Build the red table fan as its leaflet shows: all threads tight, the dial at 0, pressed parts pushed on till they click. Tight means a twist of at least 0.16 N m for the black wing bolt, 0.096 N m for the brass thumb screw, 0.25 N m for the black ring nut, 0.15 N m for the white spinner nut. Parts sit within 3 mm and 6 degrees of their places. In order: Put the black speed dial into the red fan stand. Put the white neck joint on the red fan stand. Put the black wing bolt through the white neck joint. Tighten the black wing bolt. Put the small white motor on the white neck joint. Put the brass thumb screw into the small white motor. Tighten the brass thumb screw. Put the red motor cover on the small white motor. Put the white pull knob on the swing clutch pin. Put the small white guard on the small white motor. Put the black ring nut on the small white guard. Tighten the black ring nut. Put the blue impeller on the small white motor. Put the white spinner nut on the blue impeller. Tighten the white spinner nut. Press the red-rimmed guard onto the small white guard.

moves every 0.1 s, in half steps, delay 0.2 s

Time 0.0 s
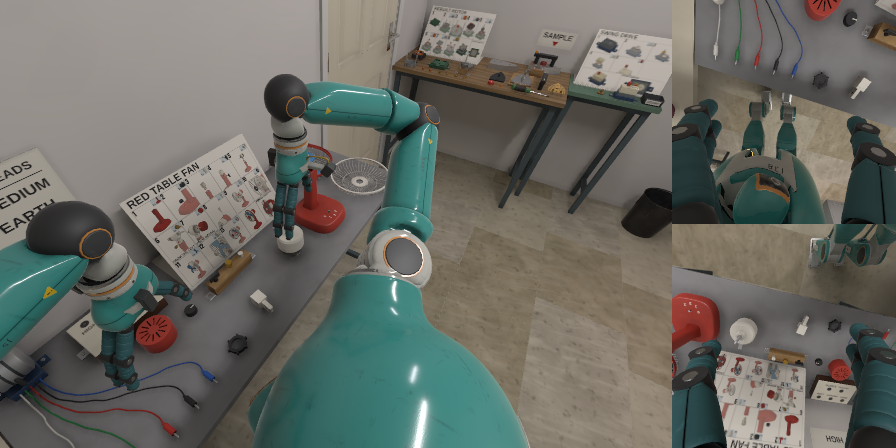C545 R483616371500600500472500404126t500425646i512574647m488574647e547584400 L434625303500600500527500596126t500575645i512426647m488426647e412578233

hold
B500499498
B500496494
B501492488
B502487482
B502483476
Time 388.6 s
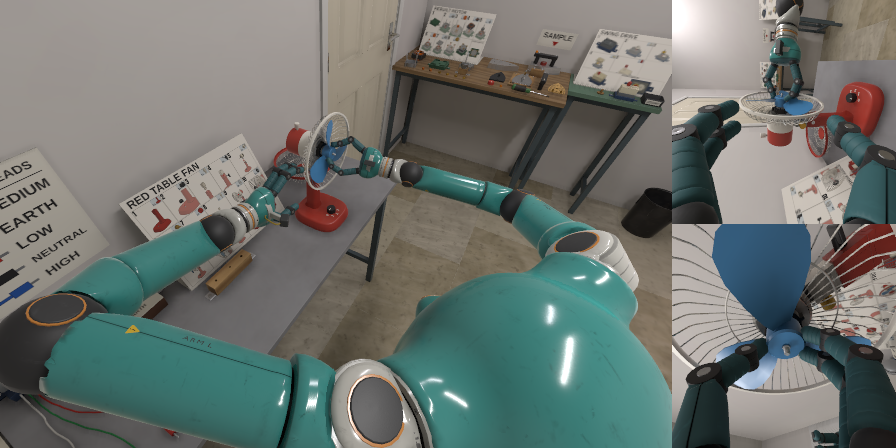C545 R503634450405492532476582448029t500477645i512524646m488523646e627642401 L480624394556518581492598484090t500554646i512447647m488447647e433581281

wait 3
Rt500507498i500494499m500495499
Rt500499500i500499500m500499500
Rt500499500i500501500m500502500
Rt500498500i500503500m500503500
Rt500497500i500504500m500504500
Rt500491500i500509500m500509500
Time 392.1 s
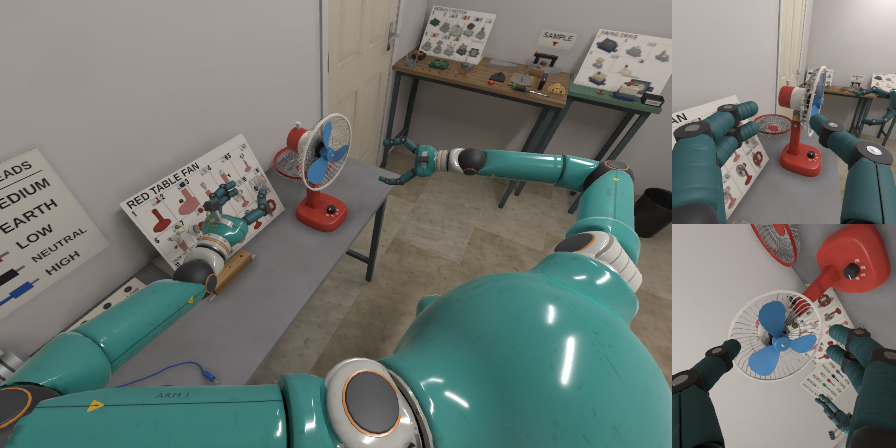C545 R543637446412528539494574433089t500446645i512553646m488553647e662612392 L453617382517494598597485482052t500535646i512466647m488466647e432587259

L467502475496482434500
L468502474496482434500
L468504474497482432500
L470504473500482433500
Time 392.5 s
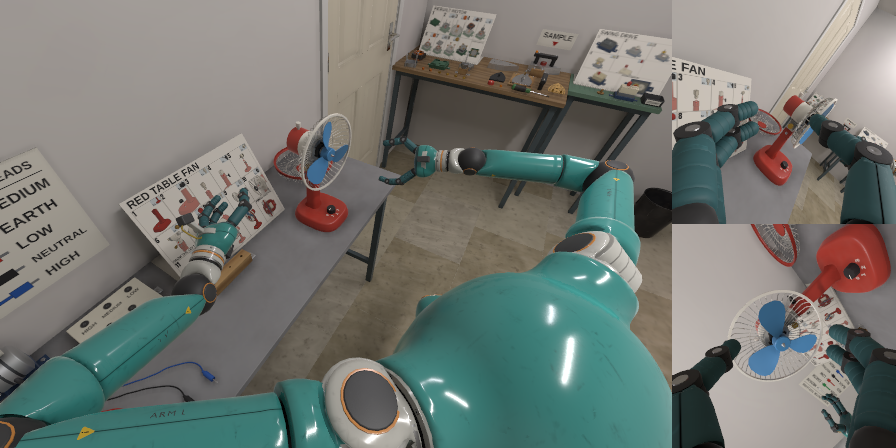C545 R543637446412528538494574433089t500446645i512553646m488553647e662612392 L444618375499495600574432497052t500535646i512466647m488466647e433587252

L469506471501482434500
L467506469501480434500
L469506471503478433500
L467506469506478434500
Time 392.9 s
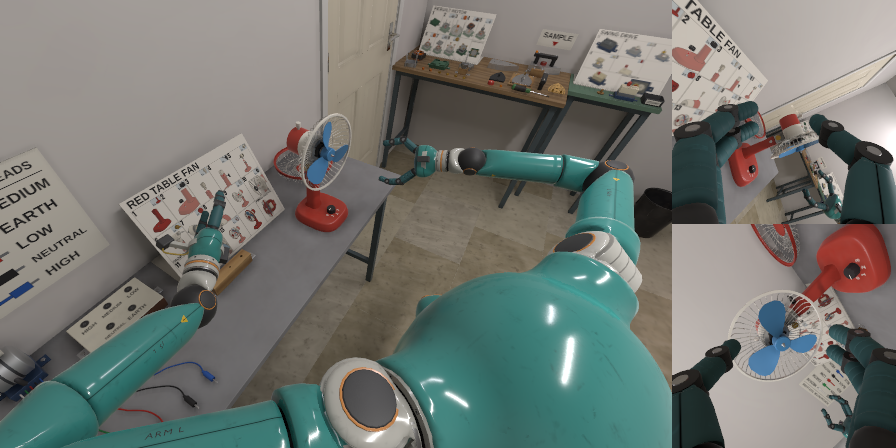C545 R543637446412528538494574433089t500446645i512553646m488553647e662612392 L437619369482500598530405505052t500535646i512466647m488466647e435587246

L467510469507478435500
L469510468508476437500
L468510466510474436500
L468510466513474436500
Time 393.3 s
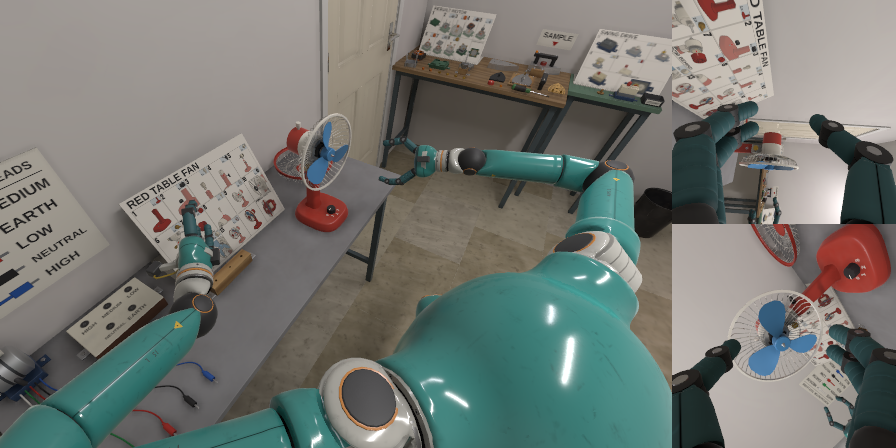C545 R543637446412528538494574433089t500446645i512553646m488553647e662612392 L430621363469506595486401502052t500535646i512466647m488466647e437586241

L467512465514472438500
L467514465514470438500e509504476
L470514465515470439500e509508476
L470512465517470443500
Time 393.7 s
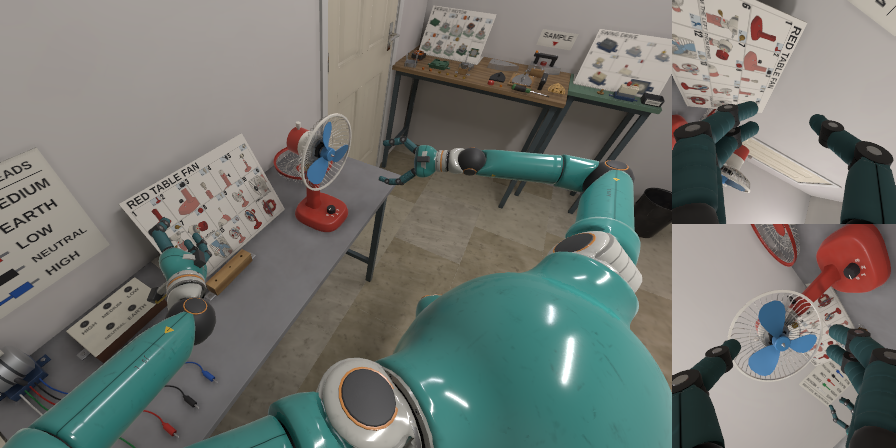C545 R543637446412528538494574433089t500446645i512553646m488553647e662612392 L423625355454517587442420485052t500535646i512466647m488466647e439586236

L468516464517466443500
L467518462517464443500
L467516462519464444500
L469518461521462445500
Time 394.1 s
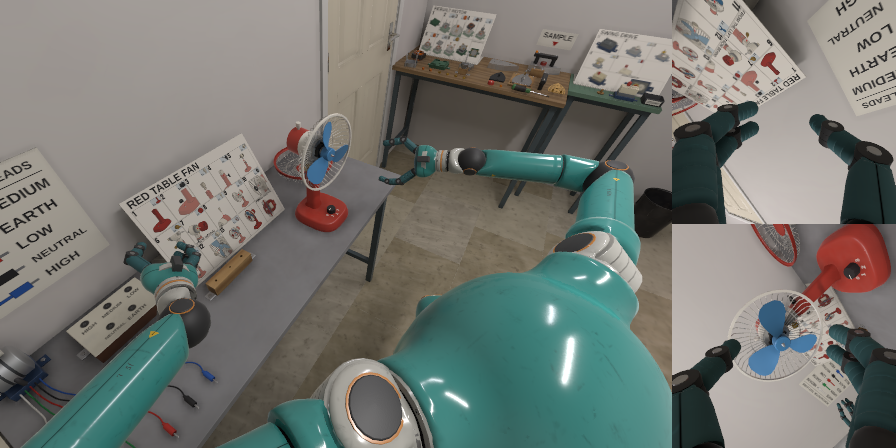C545 R543637446412528539494574433089t500446645i512553646m488553647e662612392 L416628347444529577421455459052t500535646i512466647m488466647e441587231

L470518463523460446500
L470518463522460449500
L469520461522458452500
L470520460522456452500e505510489
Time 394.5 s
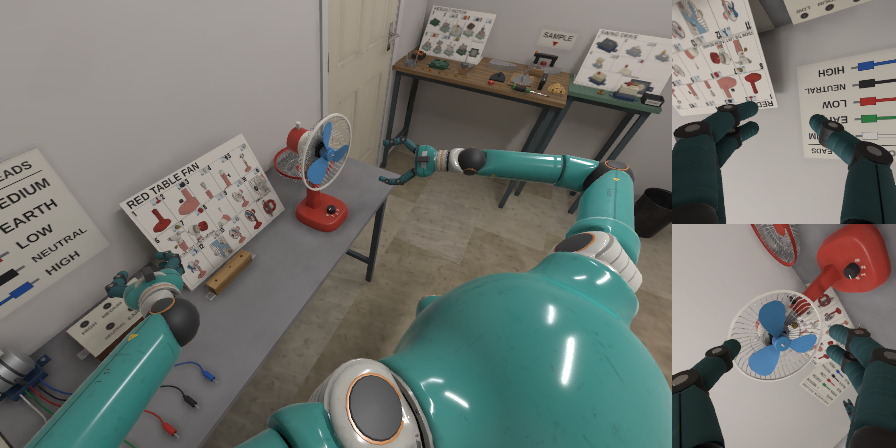C545 R543637446412528538494574433089t500446645i512553646m488553647e662612392 L408633337436544563430502429052t500535646i512466647m488466647e443587228

L470520460522454452500
L470522460523452453500
L472524461522452456500
L473524460522450456500
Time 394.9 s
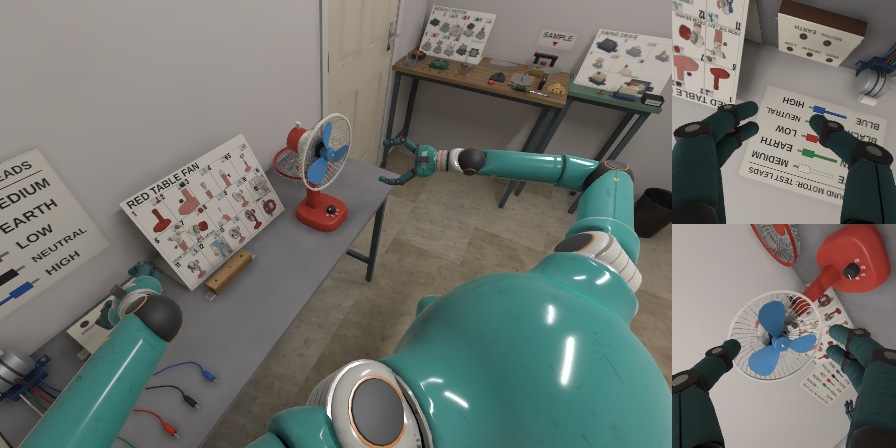C545 R543637446412528539494574433089t500446645i512553646m488553647e662612392 L402638329435557551461532414052t500535646i512466647m488466647e444589226

L473524460524450458500
L472524459522448459500
L472526459520446460500
L473526460520446463500e496504505
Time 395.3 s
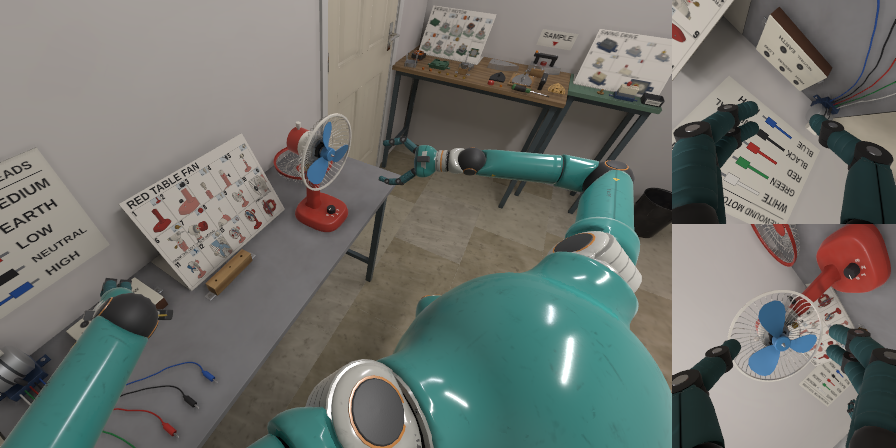C545 R543637446412528539494574433089t500446645i512553646m488553647e662612392 L396644319439570537509552415052t500535646i512466647m488466647e444589226

L475528459518444464500e495508506
L475528459517442465500
L475528459518442467500
L476530458517442470500
